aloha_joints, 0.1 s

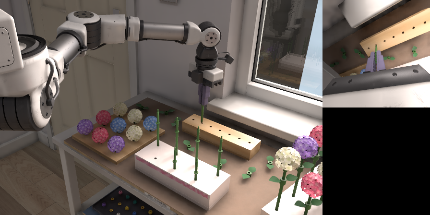R joints -50 95 98 80 84 84 151, 826 111 890, 0 1 -100, 0 -100 -1, 5. Torso joints 640. Base. Camera 120 -595 1408, 53 70 -48, 80 -60 0
[-0.877, 1.666, 1.703, 1.401, 1.463, 1.461, 2.633, 0.05, 0.640, 0.000, 0.000, 0.000]

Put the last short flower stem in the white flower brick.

[-0.933, 1.711, 1.669, 1.515, 1.432, 1.486, 2.574, 0.00, 0.640, 0.000, 0.000, 0.000]
